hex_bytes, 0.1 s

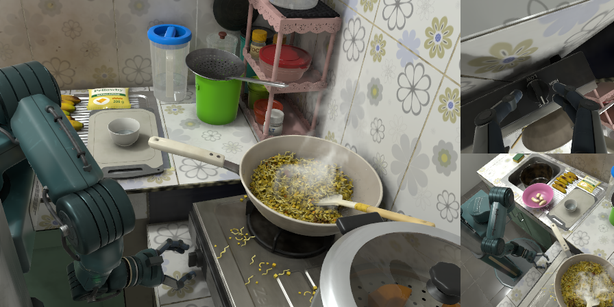R -39 759 641, 77 36 53, -39 -39 83, 45, tips 0 -30 122, 10 29 123, -10 29 123. Camera 1495, 4 58 81, 100 -8 0

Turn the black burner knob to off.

7FD8317A38208297E7940800800800800800800800800800
